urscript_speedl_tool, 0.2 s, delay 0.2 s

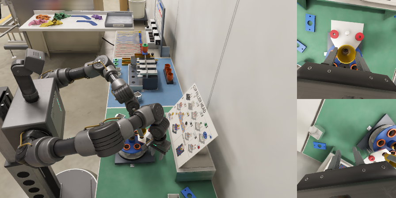R 68 852 590, 0 100 0, -81 0 58, 37. L -12 889 784, 26 97 -2, -6 0 -100, 54. Base. Camera 1869, 2 64 77, 100 -3 0

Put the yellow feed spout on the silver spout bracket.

speedl(in_tool([0.000, 0.000, 0.000, 0.00, 0.00, 0.00]), a=5) # right
rq_move(170) # right
speedl(in_tool([-0.006, 0.000, 0.023, 0.02, 0.01, -0.02]), a=5) # left
rq_move(153) # left
set_base([0.000, 0.000, 0.00])
